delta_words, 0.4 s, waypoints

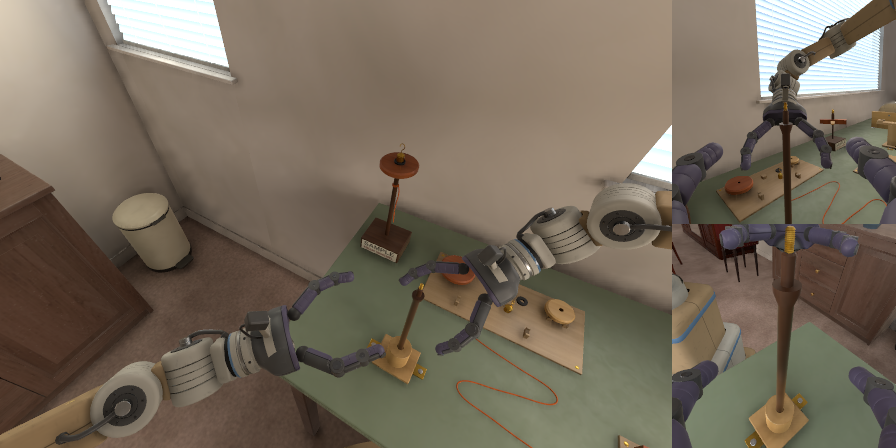R 145 462 246, -82 52 -25, -30 -2 95, 108, tips 0 -63 147, 0 62 147. L 31 401 211, 95 -14 29, 29 0 -96, 102, tips 0 60 146, 0 -59 147. Base. Head -12 46. Camera 655, 0 72 69, 100 0 0

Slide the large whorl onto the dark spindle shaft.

R right 59 up 2 away 62 tipaway 23 ccw 10 tipright 11 close 3t500502499i500498500 L right 0 open 1t500500500i500500500 B500500500
